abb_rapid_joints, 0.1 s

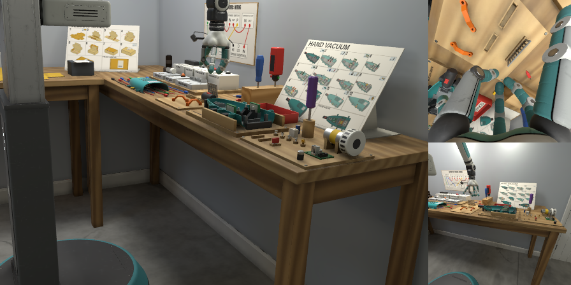R joints -2 45 100 0 35 19, 604 18 983, 0 0 -100, 96 -29 0, 16, tips 0 -16 147, 113 -37 129, 10 13 147, -9 13 147, -113 -37 129. Torso joints 856. Base. Camera -226 -1512 1179, 46 84 -27, 88 -47 4
MoveAbsJ [-1.9,45.3,99.6,-0.2,35.1,18.7], vmax, fine, tool0;
g_MoveTo 15.7;
Set_thumb [0.0,-15.6,146.7];
Set_index [113.1,-36.8,128.9];
Set_middle [9.6,12.7,146.6];
Set_ring [-9.5,13.0,146.8];
Set_little [-112.5,-37.0,129.3];
Set_torso [856.1];
Set_base [0.0,0.0,0.0];

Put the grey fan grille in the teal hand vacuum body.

MoveAbsJ [-5.6,47.5,95.8,-0.3,36.7,9.5], vmax, fine, tool0;
g_MoveTo 15.8;
Set_thumb [0.0,-15.0,146.7];
Set_index [113.1,-36.2,128.7];
Set_middle [9.5,13.6,146.6];
Set_ring [-9.2,13.3,146.9];
Set_little [-113.2,-36.7,128.5];
